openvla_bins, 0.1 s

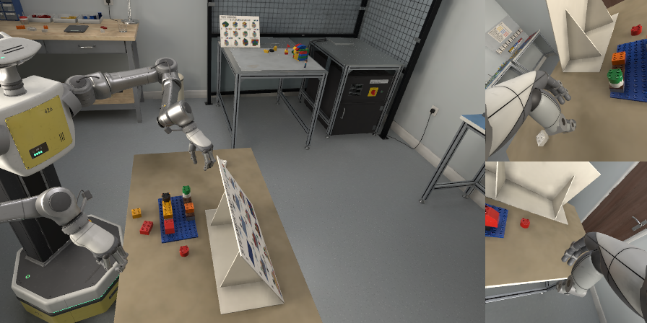R -378 288 881, -7 80 59, 93 26 -25, 43, tips 14 21 134, 25 80 135, 7 81 135, -11 43 71. L -176 10 1291, -7 80 59, -86 -34 37, 43, tips 14 -21 134, 25 -80 136, 7 -80 135, -11 -44 71. Base. Camera 884, 7 -80 -59

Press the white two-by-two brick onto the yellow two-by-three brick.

128 128 128 128 128 128 106 128 128 128 128 128 128 128 128 128 128 128 128 136 122 143 129 120 122 106 128 128 128 128 128 128 128 128 128 128 128 128 128 128 128
